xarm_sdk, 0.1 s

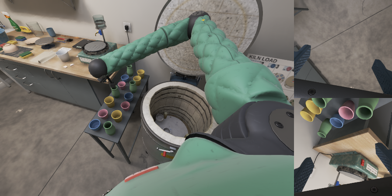R 751 -130 798, 63 -33 -71, -7 88 -47, 110. L 592 694 1052, 0 0 -100, 0 100 0, 110. Base. Head -30 50. Camera 129 -33 1267, 55 -32 -77, -50 -87 1
right.set_servo_cartesian([750.6, -130.3, 798.5, -146.4, 31.8, -155.9])
right.set_gripper_position(850)
left.set_servo_cartesian([592.2, 693.5, 1052.0, -179.9, -0.2, -179.9])
left.set_gripper_position(850)
base.move(0.0, 0.0, 0.0)
head.move(-30.0, 50.0)

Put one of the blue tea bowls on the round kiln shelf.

right.set_servo_cartesian([748.9, -138.0, 786.3, -146.4, 31.8, -156.0])
right.set_gripper_position(742)
left.set_servo_cartesian([591.8, 692.9, 1052.6, -180.0, -0.1, -180.0])
